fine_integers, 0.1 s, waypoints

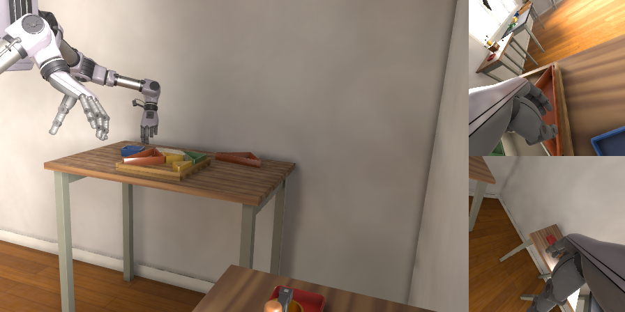R 391 -297 302, -4 -23 -97, 100 2 -5, 96, tips 15 -12 123, 26 105 124, 5 106 125, -16 106 122, -40 102 103. L 308 624 99, -3 17 -98, -11 98 18, 26, tips 15 -26 124, 22 -67 125, 5 -67 125, -11 -40 66, -27 -38 59. Base. Camera 799 -1230 489, -4 97 -23, 100 5 5
39139,-29693,30211,20847,21445,-2975,9600,1502,-1206,12306,2592,10543,12443,500,10634,12532,-1610,10619,12174,-3972,10202,10318,30761,62415,9905,1813,-31010,-2759,2606,1498,-2614,12434,2228,-6721,12531,500,-6719,12491,-1132,-4029,6600,-2704,-3759,5931,0,0,0

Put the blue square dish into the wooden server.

39185,-29629,30221,20876,21439,-2796,9600,1499,-1201,12307,2591,10539,12445,500,10631,12533,-1610,10615,12175,-3972,10200,10320,22761,67069,8291,-755,-31218,-3625,2578,1494,-2598,12431,2215,-6759,12531,500,-6670,12490,-1155,-4026,6531,-2720,-3751,5897,12,1,0
